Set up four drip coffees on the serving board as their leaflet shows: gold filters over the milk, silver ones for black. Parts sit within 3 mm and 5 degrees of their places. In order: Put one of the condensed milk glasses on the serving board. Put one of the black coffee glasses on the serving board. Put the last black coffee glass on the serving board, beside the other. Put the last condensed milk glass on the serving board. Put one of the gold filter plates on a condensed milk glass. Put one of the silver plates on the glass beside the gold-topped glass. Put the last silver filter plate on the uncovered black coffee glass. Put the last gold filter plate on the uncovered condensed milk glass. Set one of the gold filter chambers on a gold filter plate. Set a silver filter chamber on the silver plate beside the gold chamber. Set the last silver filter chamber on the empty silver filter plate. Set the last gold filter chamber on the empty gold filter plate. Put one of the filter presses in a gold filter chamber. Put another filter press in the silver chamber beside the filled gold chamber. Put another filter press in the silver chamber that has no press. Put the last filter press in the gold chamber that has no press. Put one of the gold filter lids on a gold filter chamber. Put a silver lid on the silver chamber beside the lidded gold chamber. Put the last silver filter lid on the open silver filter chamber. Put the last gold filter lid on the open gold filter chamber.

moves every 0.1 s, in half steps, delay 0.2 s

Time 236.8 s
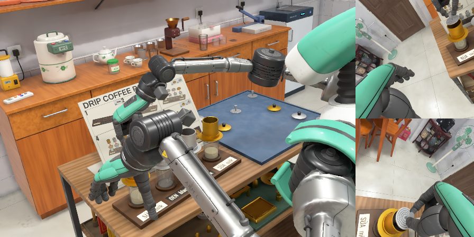C526 R459619461500600501402500480000t516536625i516558626m506544567r490541560l479541554e559585503 L468612390500600500580500440096t515512623i521394624m504394625r487393622l472396602e537606323

R500510500
R498522501
R499524502
R499518502
R501516502
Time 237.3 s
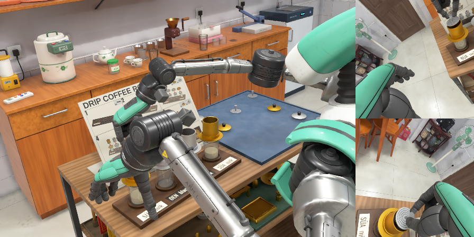C526 R459622461500600501402500480000t516536625i516558626m506544567r490541560l479541554e558586504 L468612390500600500580500440096t515512623i521394624m504394625r487393622l472396602e537606323

R500518500
R500522500
R500524500
R502522499
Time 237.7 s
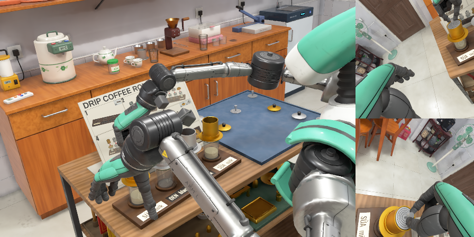C526 R459626461500600501402500480000t516536625i516558626m506544567r490541560l479541554e558588505 L468612390500600500580500440096t515512623i521394624m504394625r487393622l472396602e537606323

R502518499t499507498
R500512500
R500506500t500505499i501494499
Rt501502500i500498500
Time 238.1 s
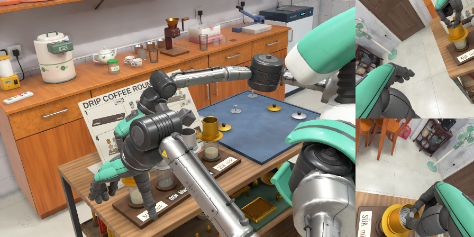C526 R459630461500600501402500480000t516536625i516558626m506544567r490541560l479541554e558590506 L468612390500600500580500440096t515512623i521394624m504394625r487393622l472396602e537606323

Rt501500500i500501500
R500500500t501499500
Rt501498499i500502499
Rt500497499i499502499
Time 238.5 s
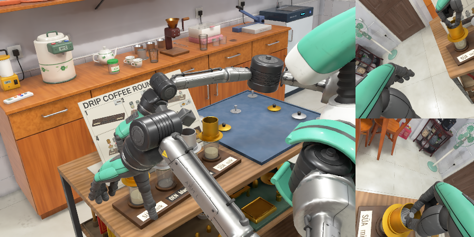C526 R459631461500600501402500480002t515535625i516559627m506544567r490541560l479541554e558591506 L468612390500600500580500440096t515512623i521394624m504394625r487393622l472396602e537606323

Rt500497500i499503500
Rt500499500m500500502r500500502l500500502
Ri500501500l500499502
Ri500501500m500500502l500500502
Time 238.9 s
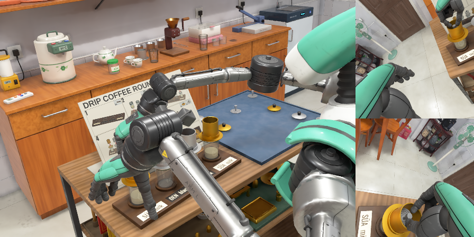C526 R459631461500600501402500480006t516532624i515561626m506544568r491541561l479541554e558591506 L468612390500600500580500440096t515512623i521394624m504394625r487393622l472396602e537606323

Rm500500502r500499501l500499501
hold
Ri500501500r500500501
R502496501
R503476503
R508456512t499500500e510472507
R526458540m500500501r500500501l501500501e522476542
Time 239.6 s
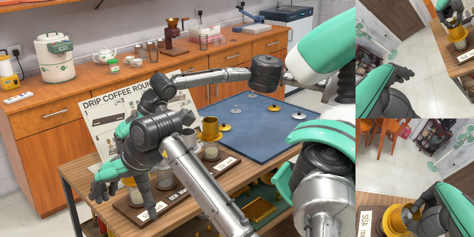C526 R459631461500600501402500480005t516532624i516562626m507544571r491541563l478539557e558591506 L468612390500600500580500440096t515512623i521394624m504394625r487393622l472396602e537606323

R545472571t499497500i499502500m500500502r500500502l500500502e538486577
R555486591t500495500i500504500l500500502e551494592
R559492598m500500502e559500591
R559496598i500502500r499500501e561502583
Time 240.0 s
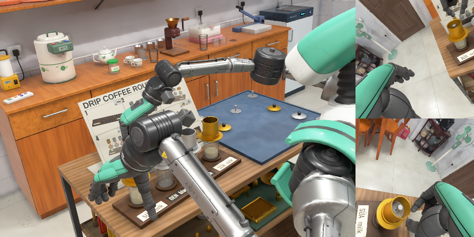C526 R464624469499600501402500480007t515532624i515563626m507544572r491541564l479539558e563587514 L468612390500600500580500440096t515512623i521394624m504394625r487393622l472396602e536607323

R560496595l500500501
R560498595m500500501
R561500597
R559502600e572512557
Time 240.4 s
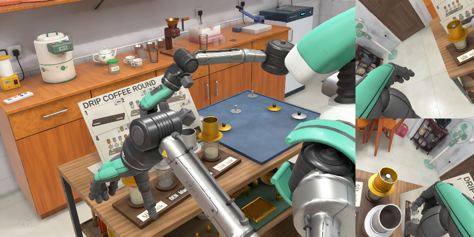C526 R476622489499600501402499480012t515527624i515566626m507544574r490541566l478539559e576587532 L468612390500600500580500440096t515512623i521394624m504394625r487393622l472396602e536607323

R559502598e574510550
R561500597e570514543
R560498595e570512536
R560500595
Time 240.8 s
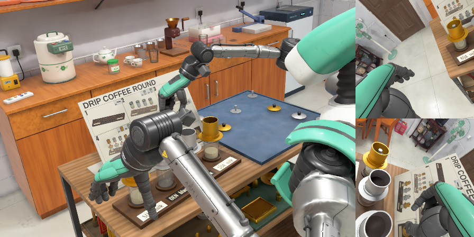C526 R488623509499600501402499480012t515527624i515566626m507544574r490541566l478539560e591589544 L468612390500600500580500440096t515512623i521394624m504394625r487393622l472396602e536607323

R558500596499500498500
R559500598
R558500596
R558500596e560510512
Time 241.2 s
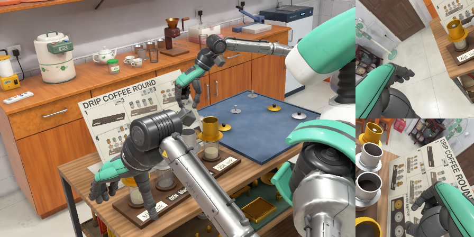C526 R501622529499600501402499480012t515527624i515566626m507544574r490541566l478539560e606593551 L468612390500600500580500440096t515512623i521394624m504394625r487393622l472396602e536607323

R558500596e552502508
R560500595
R560498595
R558502596
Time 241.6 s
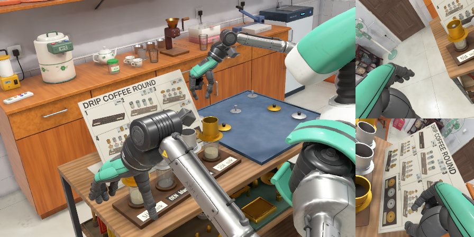C526 R513622550499600500402499480012t515527624i515566626m507544574r490541566l478539560e618595553 L468612390500600500580500440096t515512623i521394624m504394625r487393622l472396602e536607323

R558500596
R558500596
R558502596
R558508594e511496501
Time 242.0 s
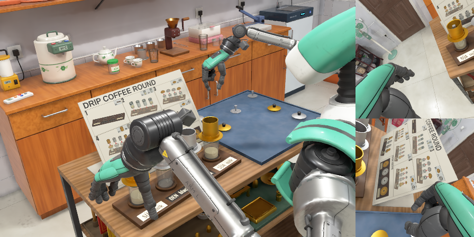C526 R526623570499600500402499480012t515527624i515566626m507544574r490541566l478539560e627597554 L468612390500600500580500440096t515512623i521394624m504394625r487393622l472396602e537606323

R558516594
R557526592
R554540587
R546560576
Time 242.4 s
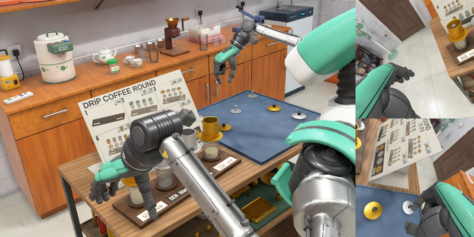C526 R538624590499600500402499480012t515527624i515566626m507544574r490541566l478539560e629598554 L468612390500600500580500440096t515512623i521394624m504394625r487393622l472396602e536607323

R539574566
R528582548
R519582530
R510572514l501500500
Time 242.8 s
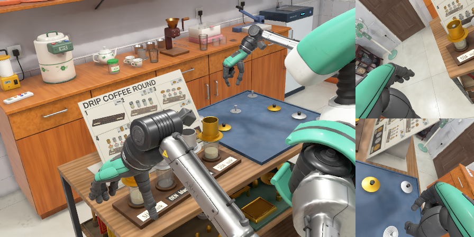C526 R548636606499600500402499480012t515527624i515566626m507544574r490541566l478539560e628602554 L468611390500600500580500440096t515512623i521394624m504394625r487393622l472396602e536607323

R505554505e502512499
R502528501
R500508500
hold
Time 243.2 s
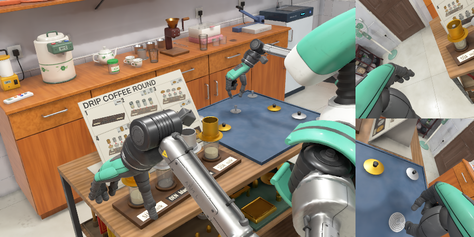C526 R551651610499600500402499480012t515527624i515566626m507544574r490541566l479539560e627607554 L468612390500600500580500440096t515512623i521394624m504394625r487393622l472396602e536607323

hold
hold
hold
hold
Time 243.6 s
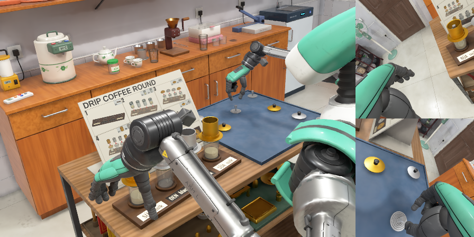C526 R551652610499600500402499480012t515527624i515566626m507544574r490541566l479539560e627607554 L468612390500600500580500440096t515512623i521394624m504394625r487393622l472396602e537606323

hold
R500498500
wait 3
R500512500
R500526500
R500534500
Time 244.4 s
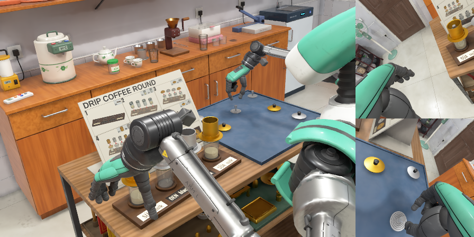C526 R551652610499600500402499480012t515527624i515566626m507544574r490541566l479539560e627606554 L468612390500600500580500440096t515512623i521394624m504394625r487393622l472396602e537606323

R500530500t500503500i500498500
R500526500t500504500i500495499m500500499
R500520500t500502500i500498499m499500500
R500514500
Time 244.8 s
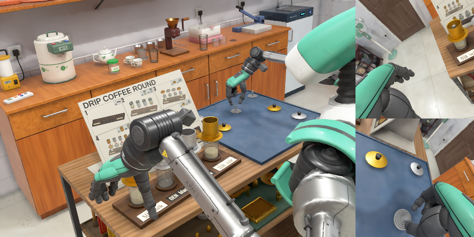C526 R551659610499600500402499480010t515529624i515565626m507544574r490541566l479539560e627609554 L468612390500600500580500440096t515512623i521394624m504394625r487393622l472396602e537606323

R500510500i500501500
hold
hold
Rt500502500i500499500
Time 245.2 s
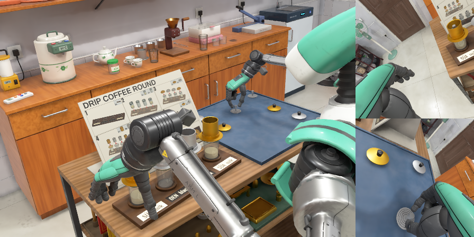C526 R551662610499600500402499480008t515530624i516563625m506544574r490541566l479539560e627610554 L468612390500600500580500440096t515512623i521394624m504394625r487393622l472396602e537606323

Rt500505500i500497500
R500500500
Rt500504500i500497500
Rt500504500i500497500
Rt500504500i500496500
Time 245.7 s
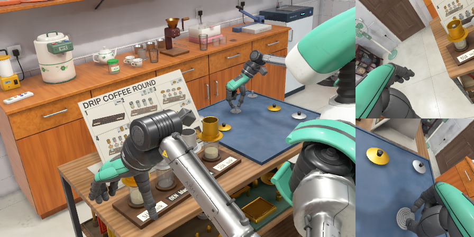C526 R551662610499600500402499480003t515534624i516561625m506544574r490541566l479539560e627610554 L468612390500600500580500440096t515512623i521394624m504394625r487393622l472396602e537606323

Rt500502499i500499499
Rt500504498i500496498m501500498r500500498l500500498
Rm501500497r500500497
Rt500505498m500500497l500500497
Rm500500497r500500497
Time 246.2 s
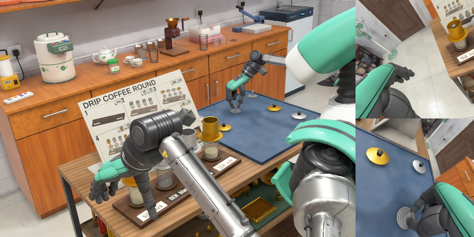C526 R551662610499600500402499480001t515536624i516559625m506544574r490541565l479539559e626610554 L468612390500600500580500440096t515512623i521394624m504394625r487393622l472396602e537606323

Rt501505499i501496499m500500497r500500497l501501498
Rm500500497l501501498
R500494500
R500472500
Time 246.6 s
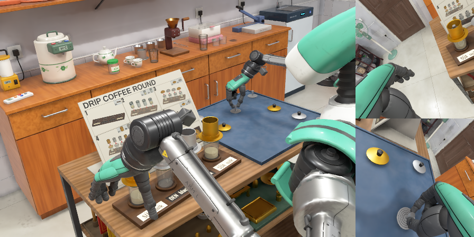C526 R551662610499600500402499480001t515536624i516559625m507544570r490540562l479540556e626610554 L468612390500600500580500440096t515512623i521394624m504394625r487393622l472396602e537606323

R499446498500498500500
R498422492500494500500
R494404485500490500500
R485396475500488500500e490460501
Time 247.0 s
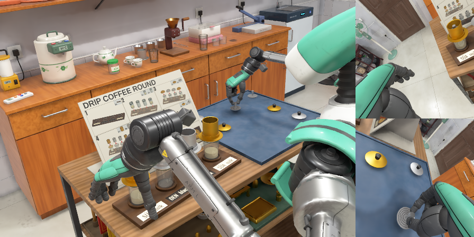C526 R550657610499600500402499479000t515536624i516559625m506544568r490540561l479540555e627608554 L468612390500600500580500440096t515512623i521394624m504394625r487393622l472396602e537606323

R479398462499486498500e487458499
R470408446499484498500
R464418431500482500500
R456438419500482500500
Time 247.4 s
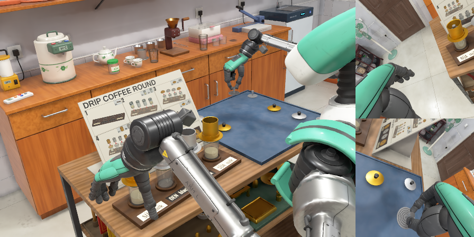C526 R548636606499600500404500471000t515536624i516559625m506544568r490540561l479540555e625601554 L468612390500600500580500440096t515512623i521394624m504394625r487393622l472396602e536607323

R452452412499482498500
R446470405498480501500
R445482401498480501500e489494497
R447492401498480501500e483492499
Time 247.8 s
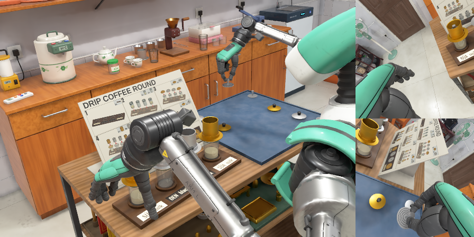C526 R539622589500600501409500459000t515536624i516559625m506544568r490540561l479540555e624597554 L468612390500600500580500440096t515512623i521394624m504394625r487393622l472396602e536607323

R447494401500478500500
R447500401500478500500
R445498399498478501500
R445500399498478501500e459496493
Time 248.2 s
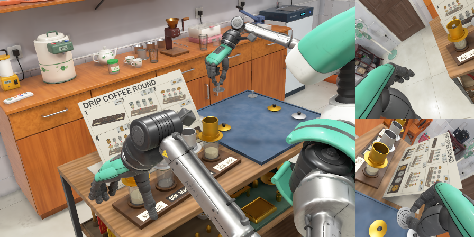C526 R528620569500600501416500446000t515536624i516559625m506544568r490540561l479540555e620596554 L468612390500600500580500440096t515512623i521394624m504394625r487393622l472396602e537606323

R445500399500478500500e449492489
R445498401500478500500e446494486
R445496401498478501500e439494482
R447502401500480500500e440496479
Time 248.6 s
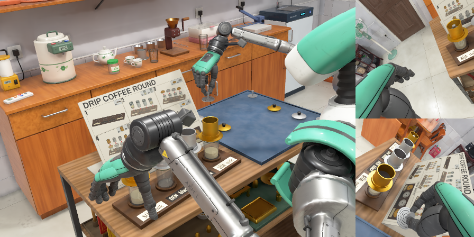C526 R516620548500600501426501433000t515536624i516559625m506544568r490540561l479540555e611596552 L468612390500600500580500440096t515512623i521394624m504394625r487393622l472396602e536607323

R447498401501480502500e439494476
R447498399500480500500e433494469
R445498399498480501500e431494463
R445498401500482500500
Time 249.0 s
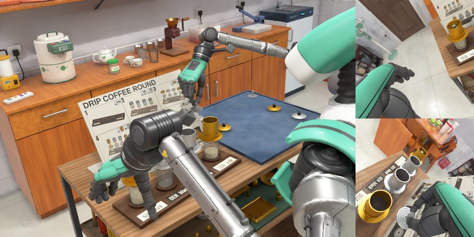C526 R505620527500600501437501422000t515536624i516559625m506544568r490540561l479540555e598594548 L468612390500600500580500440096t515512623i521394624m504394625r487393622l472396602e536606323

R445498401501484502500
R447498401501484502500
R448500403501484502500e433492438
R449498408500488500500e440488434
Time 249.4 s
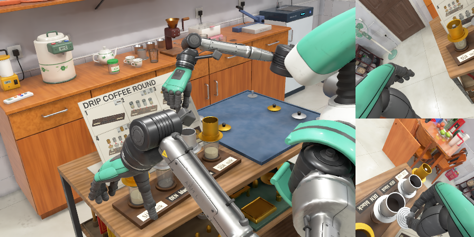C526 R493619506500600501448501415000t515536624i516559625m506544568r490540561l479540555e582593539 L468612390500600500580500440096t515512623i521394624m504394625r487393622l472396602e536607323

R455498415500490500500e446490434
R464500431499492502500e460496447
R473498449
R487498475501498502500
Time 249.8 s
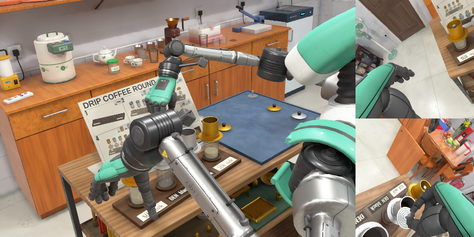C526 R482619486501600501457501410000t515536624i516559625m506544568r490540561l479540555e569591525 L468612390500600500580500440096t515512623i521394624m504394625r487393622l472396602e536607323

R495498491
hold
hold
R501510502
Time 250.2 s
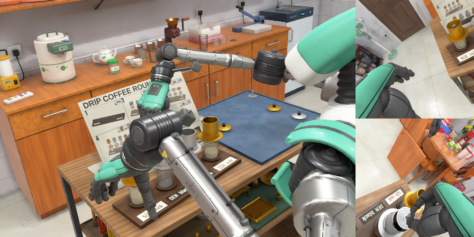C526 R479619479500600501459501409000t515536624i516559625m506544568r490540561l479540555e565591519 L468612390500600500580500440096t515512623i521394624m504394625r487393622l472396602e536607323

R499520502
R499524502
R501520502
R501518502t502504499m500500499r500501499
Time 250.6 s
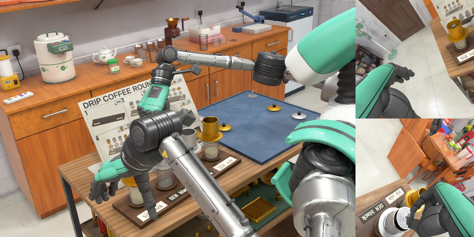C526 R478622479500600501459501409000t515536624i516559625m506544568r490540561l479540555e565592520 L468612390500600500580500440096t515512623i521394624m504394625r487393622l472396602e536607323

R501518502
R500520500
R500524500
R500522500
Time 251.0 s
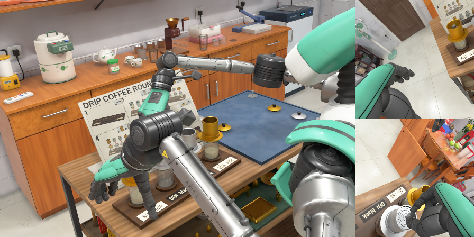C526 R478626480500600501459500409001t516536624i516559625m506544567r490541560l479540554e565594521 L468612390500600500580500440096t515512623i521394624m504394625r487393622l472396602e536607323

R502518499
R502512499
R500508500t500503499i500497499
Rt500501500i500499500
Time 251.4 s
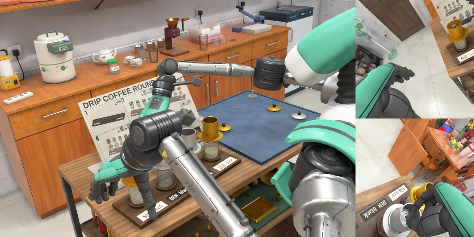C526 R478630480500600501459500409001t516536624i516559625m506544567r490541560l479540554e565597522 L468612390500600500580500440096t515512623i521394624m504394625r487393622l472396602e536607323

R500500500t500499500i500501500
hold
hold
hold
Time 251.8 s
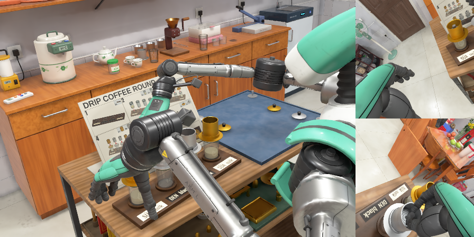C526 R478631480500600501459500409002t516535624i516560625m506544567r490541560l479540554e565597522 L468612390500600500580500440096t515512623i521394624m504394625r487393622l472396602e536607323

hold
R505476503
R512454507e510474507
R540456524e532478539
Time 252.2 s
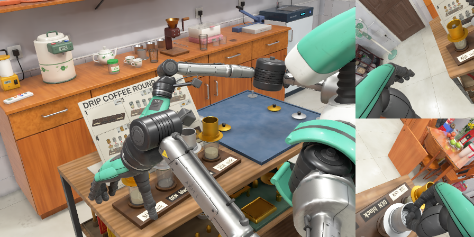C526 R478631480500600501459501409003t516535624i516561625m506544567r490541560l479540554e565597522 L468612390500600500580500440096t515512623i521394624m504394625r487393622l472396602e536607323

R568474543t499496500i499503500m500500502r500500502l500500502e557492569
R587488557t499493500i499505500r500500503e575504583
R594492561m500500502r500501503e582508579
R596496560m500500502r500500502l500500502e584512570
